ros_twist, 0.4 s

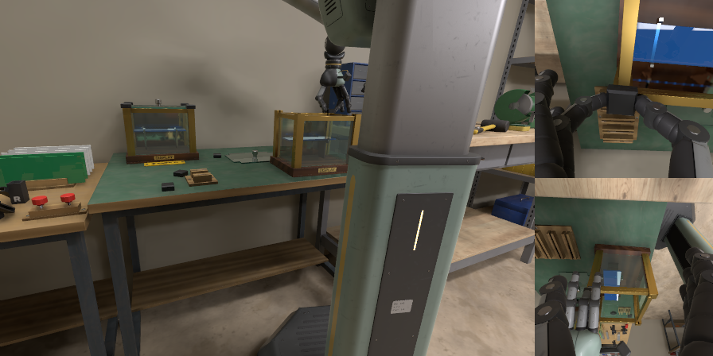R 415 -224 1073, -10 29 -95, -93 -38 -1, 126, tips 0 -75 145, 23 74 147, 0 74 147, -23 74 147. L 445 -37 991, 2 -1 -100, -22 98 -2, 26, tips 0 20 142, 23 -77 145, 0 -24 146, -23 -77 145. Base. Camera -588 359 1027, 95 -15 -29, -14 -99 3

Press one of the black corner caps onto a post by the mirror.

right_twist: {linear: {x: 0.000, y: 0.000, z: 0.000}, angular: {x: 0.00, y: 0.00, z: 0.00}}
right_gripper: {position: 0.126}
right_thumb: {thumb_x: 0.000, thumb_y: 0.000, thumb_z: 0.000}
right_index: {index_x: 0.000, index_y: 0.000, index_z: 0.000}
right_middle: {middle_x: 0.000, middle_y: 0.000, middle_z: 0.000}
right_ring: {ring_x: 0.000, ring_y: 0.000, ring_z: 0.000}
left_twist: {linear: {x: -0.001, y: 0.000, z: 0.017}, angular: {x: 0.00, y: 0.00, z: 0.00}}
left_gripper: {position: 0.029}
left_thumb: {thumb_x: 0.000, thumb_y: 0.019, thumb_z: 0.004}
left_index: {index_x: 0.000, index_y: 0.000, index_z: 0.000}
left_middle: {middle_x: 0.000, middle_y: -0.026, middle_z: 0.004}
left_ring: {ring_x: 0.000, ring_y: 0.000, ring_z: 0.000}
cmd_vel: {linear: {x: 0.000, y: 0.000}, angular: {z: 0.000}}
